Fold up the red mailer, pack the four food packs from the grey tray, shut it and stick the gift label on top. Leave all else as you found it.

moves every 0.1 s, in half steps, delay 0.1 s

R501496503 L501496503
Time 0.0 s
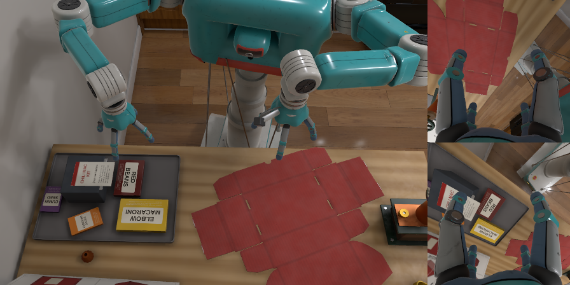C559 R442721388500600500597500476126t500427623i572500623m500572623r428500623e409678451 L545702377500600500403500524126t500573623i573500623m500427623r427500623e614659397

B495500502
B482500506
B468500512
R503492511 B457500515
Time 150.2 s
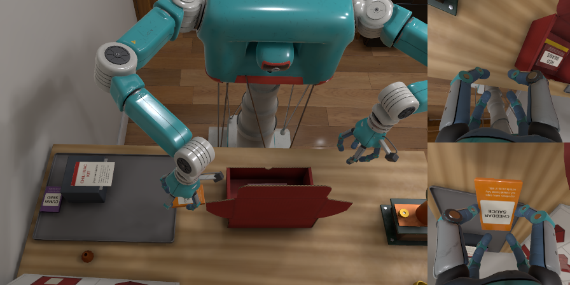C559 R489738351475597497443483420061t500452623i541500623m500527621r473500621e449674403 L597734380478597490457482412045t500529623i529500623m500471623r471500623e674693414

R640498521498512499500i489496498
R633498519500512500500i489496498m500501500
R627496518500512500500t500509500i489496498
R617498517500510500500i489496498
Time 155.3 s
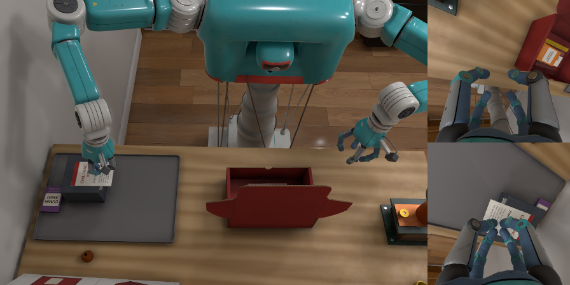C559 R416739373487598484410495544010t500488623i512500622m500512623r488500623e406671450 L597734380478597491457482412045t500529623i529500623m500471623r471500623e674693414

R389498514493530492500
R398498514493528492500
R411498512492526493500
R423502510494522494500
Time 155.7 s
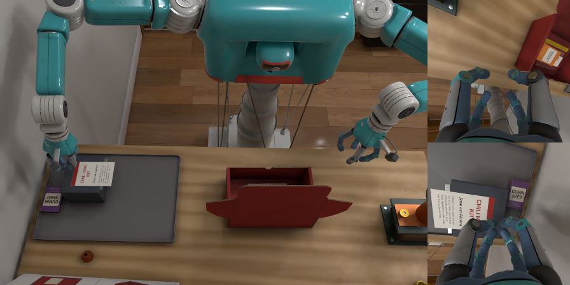C559 R393739375489598481422503563011t500488623i512500623m500512623r488500623e404672456 L597734380478597491457482412045t500529623i529500623m500471623r471500623e674693414

R435510510496516495500
R450532507497512498500e501504494
R465550506497510498500
R483548502
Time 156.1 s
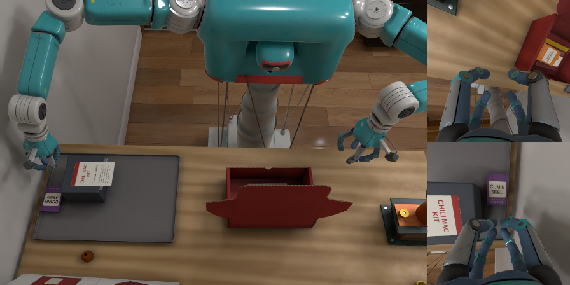C559 R382746377490597480429507570011t500488623i512500623m500512623r488500623e404674455 L597734380478597491457482412045t500529623i529500623m500471623r471500623e674693414

R494540503500502500500
R499522502
hold
hold
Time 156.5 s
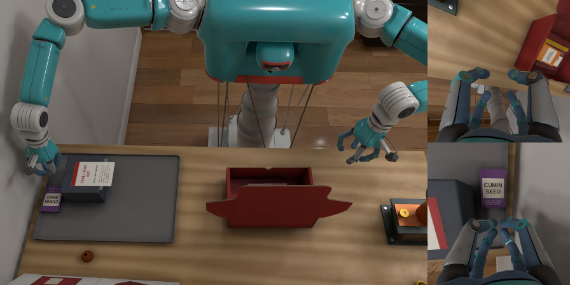C559 R381752377490597480430507571011t500488623i512500623m500512623r488500623e404676453 L597734380478597491457482412045t500529623i529500623m500471623r471500623e674693414

hold
R499516502499500497500
R497536501498500495500
R496542500500500496500
R497536498499500497500
